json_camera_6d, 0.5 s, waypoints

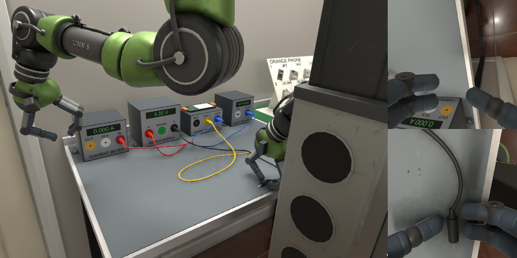R 194 145 685, 0 93 37, 66 28 -70, 18, tips 0 -18 129, 12 17 131, -12 17 131. L -302 18 602, 26 82 51, -92 37 -12, 26, tips 0 22 129, 12 -21 130, -12 -21 131. Base. Camera 392, 1 -93 -38
{"right": {"position": [0.194, 0.145, 0.685], "rotation": [0.748, -0.242, 0.618, 0.663, 0.275, -0.696], "gripper": 0.018, "thumb": [0.000, -0.018, 0.129], "index": [0.012, 0.017, 0.131], "middle": [-0.012, 0.017, 0.131]}, "left": {"position": [-0.302, 0.018, 0.602], "rotation": [0.287, 0.444, -0.849, -0.923, 0.366, -0.121], "gripper": 0.026, "thumb": [0.000, 0.022, 0.129], "index": [0.012, -0.021, 0.130], "middle": [-0.012, -0.021, 0.131]}, "base": [0.000, 0.000, 0.000]}

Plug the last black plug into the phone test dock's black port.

{"right": {"position": [0.194, 0.148, 0.685], "rotation": [0.749, -0.241, 0.618, 0.663, 0.274, -0.696], "gripper": 0.009, "thumb": [0.000, -0.014, 0.130], "index": [0.012, 0.013, 0.131], "middle": [-0.012, 0.013, 0.131]}, "left": {"position": [-0.302, 0.018, 0.602], "rotation": [0.287, 0.444, -0.849, -0.923, 0.366, -0.120], "gripper": 0.027, "thumb": [0.000, 0.022, 0.130], "index": [0.012, -0.021, 0.130], "middle": [-0.012, -0.021, 0.131]}, "base": [0.000, 0.000, 0.000]}
